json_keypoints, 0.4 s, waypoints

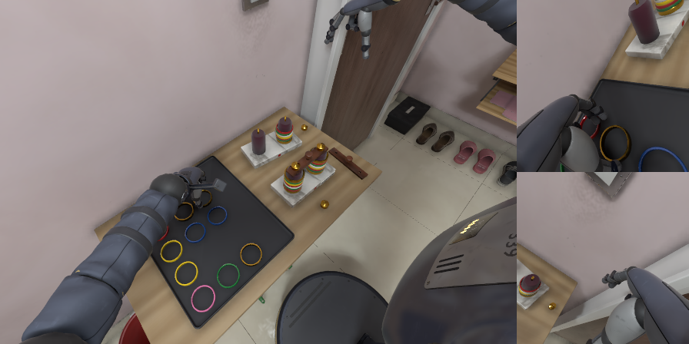R 540 -360 323, 0 0 -100, 100 0 0, 96, tips 15 -12 123, 24 105 124, 6 106 125, -10 40 66, -22 39 60. L 600 141 43, 1 0 -100, -82 57 -1, 64, tips 15 -7 124, 23 -86 126, 6 -86 125, -10 -40 66, -21 -39 60. Base. Camera 209 222 645, 45 -35 -82, -65 -76 -3
{"right": {"points": [540.0, -360.0, 443.4, 482.0, -360.1, 323.4, 598.0, -360.0, 323.4], "thumb": [15.0, -12.3, 123.0], "index": [23.7, 105.4, 124.3], "middle": [6.1, 106.3, 125.3], "ring": [-10.2, 40.4, 65.9], "little": [-21.6, 39.0, 59.7]}, "left": {"points": [599.4, 141.1, 162.8, 566.0, 164.9, 42.4, 634.8, 116.6, 43.1], "thumb": [14.8, -7.3, 124.4], "index": [23.4, -86.4, 125.8], "middle": [6.3, -86.4, 125.4], "ring": [-10.1, -40.1, 65.9], "little": [-21.4, -38.8, 59.6]}, "base": [0.0, 0.0, 0.000]}

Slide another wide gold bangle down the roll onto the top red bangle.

{"right": {"points": [540.0, -360.0, 443.4, 482.1, -360.0, 323.3, 598.1, -359.9, 323.5], "thumb": [14.9, -12.0, 123.1], "index": [23.8, 105.4, 124.3], "middle": [5.4, 106.3, 125.3], "ring": [-10.2, 40.4, 66.2], "little": [-21.1, 39.2, 59.5]}, "left": {"points": [599.0, 141.0, 138.0, 565.7, 164.8, 17.7, 634.5, 116.6, 18.4], "thumb": [14.9, -6.6, 124.4], "index": [23.4, -86.3, 125.8], "middle": [6.3, -86.5, 125.4], "ring": [-10.1, -40.2, 65.4], "little": [-21.2, -38.8, 59.6]}}
